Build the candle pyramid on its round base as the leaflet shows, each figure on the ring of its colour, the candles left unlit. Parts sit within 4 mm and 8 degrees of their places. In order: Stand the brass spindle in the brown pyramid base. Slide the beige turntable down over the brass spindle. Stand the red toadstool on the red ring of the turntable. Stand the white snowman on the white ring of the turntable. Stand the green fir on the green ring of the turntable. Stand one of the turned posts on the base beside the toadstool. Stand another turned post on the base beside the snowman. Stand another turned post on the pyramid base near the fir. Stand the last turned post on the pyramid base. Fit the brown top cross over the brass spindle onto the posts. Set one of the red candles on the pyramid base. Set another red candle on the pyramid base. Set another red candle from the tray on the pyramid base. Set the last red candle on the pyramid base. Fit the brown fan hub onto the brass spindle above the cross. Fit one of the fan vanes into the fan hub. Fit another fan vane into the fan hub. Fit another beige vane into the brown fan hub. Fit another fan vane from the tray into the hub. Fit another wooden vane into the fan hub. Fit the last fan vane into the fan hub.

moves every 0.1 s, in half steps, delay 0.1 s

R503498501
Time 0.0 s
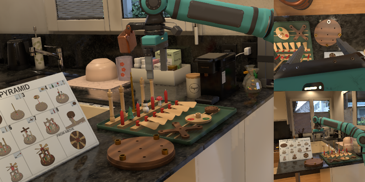C514 R512566581500600500459500409110

E505510
E518536
E535568
E549596
E554605
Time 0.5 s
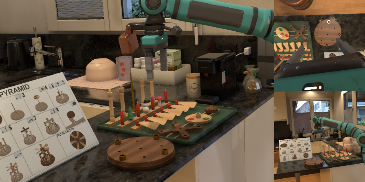C514 R512566581500600500459500409110

E547593
E532563
hold
hold
hold
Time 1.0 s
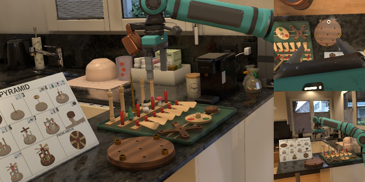C514 R512566581500600500459500409110

hold
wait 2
R500494515501500502460
R498496534501502502460
R492504569502504504460
R483516600502506505460
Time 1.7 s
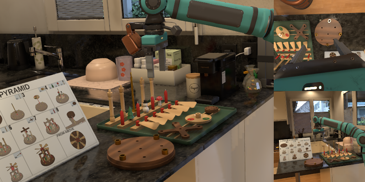C514 R512565583500600501459500409082

R478526625503506507471
R477532635503506507500
R476536638503506507500
R476538641504508509500
R475538641505508509500
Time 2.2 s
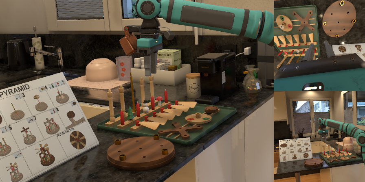C514 R506572610495600502455500411035

R476540639507508510500
R477542638507508508500
R478542638507508508500
R480544638505508509500
R480546639506510510500
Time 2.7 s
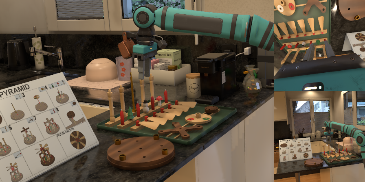C514 R500581641489599506449500414035

R483546637507510508500
R484548636507508507500
R484546622506508506500
R488540604503506505500
R489528573502504503500
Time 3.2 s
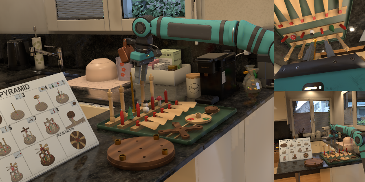C514 R496593672484598510443499418035

R491518546502502503500
R495508521
R499502506503502500500
hold
hold
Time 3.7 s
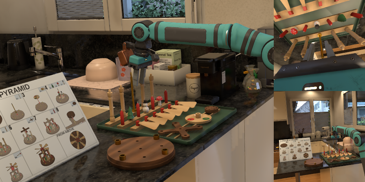C514 R494597683483598512441499419035

hold
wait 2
R500494497
R502494496
hold
R503496498
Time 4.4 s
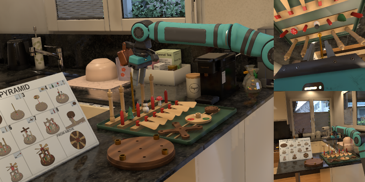C514 R494597683483598512441500419035

hold
hold
R494500505
R487504512500498500500
R475510520
R468514523
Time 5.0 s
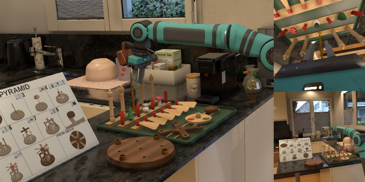C514 R492598684483598512442500419035

R469514522
R476508517
R487504509
hold
hold
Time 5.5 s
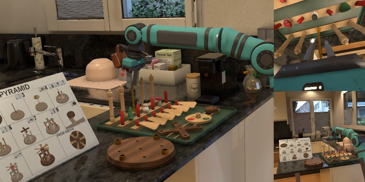C514 R486600688483598512442500419035

R503498498500500500465
R502498499
hold
hold
hold
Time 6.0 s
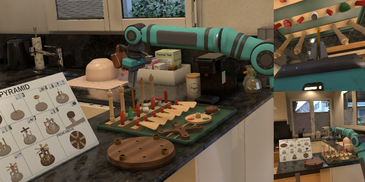C514 R486600688483598512442500419008

hold
R504466499
R504436499
R504418499
R503426498
R502454499
R502476499
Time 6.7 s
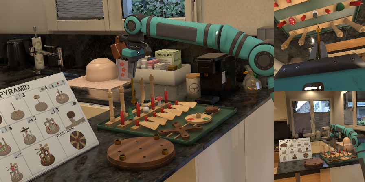C514 R487589689483598512442500419008

hold
hold
hold
R503484488
R504470475
R504456440501498502500
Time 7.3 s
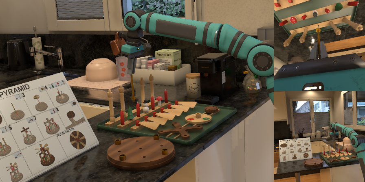C514 R487586688483598512442500419008

R505452408
R506456378502498503500
R507464363502498503500
R507476356
R507484356500498500500
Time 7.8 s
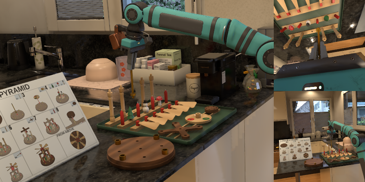C514 R487577668481597513443500418008

R508494356500498500500
R509500355
R512506354
R511510357
R512514357
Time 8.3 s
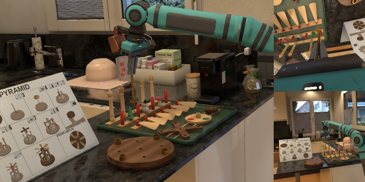C514 R489576634481597514444501417008

R511520357
R513522358497500499500
R514526360497502499500
R512530361
R511534364497502499500
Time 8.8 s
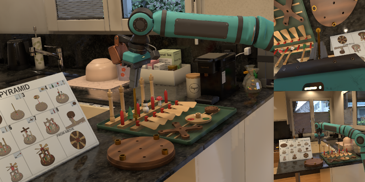C514 R491581602481597513443501418008

R510536378498502497500
R510534398498504497500
R508532431
R505524459
R506514484
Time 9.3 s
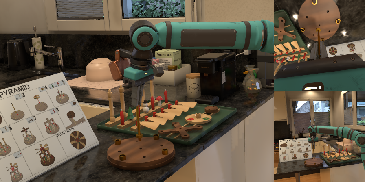C514 R493590575483598513441501419008

hold
hold
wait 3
R502496503
R504496505
hold
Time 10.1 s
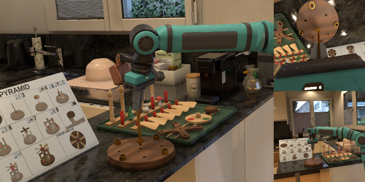C514 R493592573483598513441501419008

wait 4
R503498500
R504502502
R504506502
R504510502
R503510500
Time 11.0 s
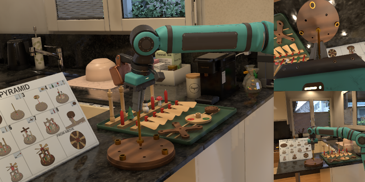C514 R493593574483598513441500419008

R503510500
R503510500
R503510500
R504510502
R504510502
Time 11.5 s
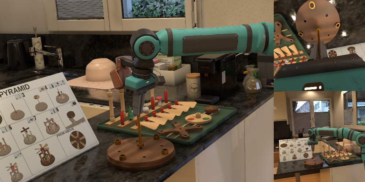C514 R493596574483598513441500419008

R504510502
hold
hold
hold
R503498500502500499520
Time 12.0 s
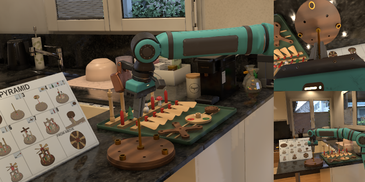C514 R493598574483598512441500419008

hold
hold
hold
hold
hold
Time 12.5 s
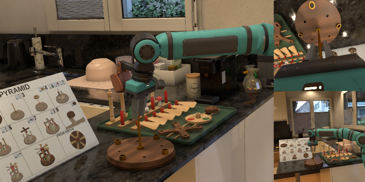C514 R493598574483598513441501419028

hold
hold
hold
hold
hold
hold
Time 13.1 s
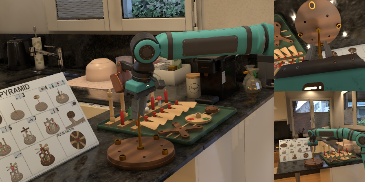C514 R493598574483598513441501419028

hold
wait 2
R520488490
R541478478
R558470468503496508500
R563470472509494516500
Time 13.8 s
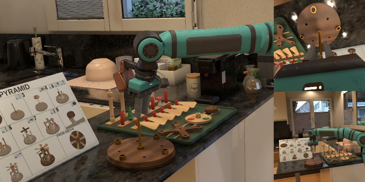C514 R497596571483598513441501419028

R568482498516492526500
R570496534522494531517
R575512572522496533500
R577522595522500533500
R578528609521504532500
